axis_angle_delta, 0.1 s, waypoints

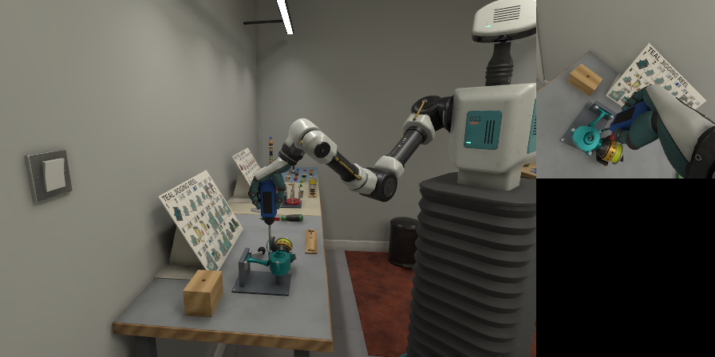R 604 -333 1042, -1 0 -100, 70 -71 -1, 35, tips 16 22 124, 19 73 125, 4 73 125, -12 72 122, -28 69 109. Base. Camera 1112 338 1300, -59 -78 -21, -79 61 -2

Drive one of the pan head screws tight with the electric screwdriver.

position: 0.0 0.1 -0.4; rotation: -0.76 0.65 0.02 1.0; gripper: 2.1; thumb: 0.2 3.7 -1.4; index: 0.0 -2.4 -0.7; middle: 0.1 -1.4 -0.4; ring: 0.0 -0.6 -0.2; little: 0.0 0.0 0.0
base: 0.0 0.0 0.0
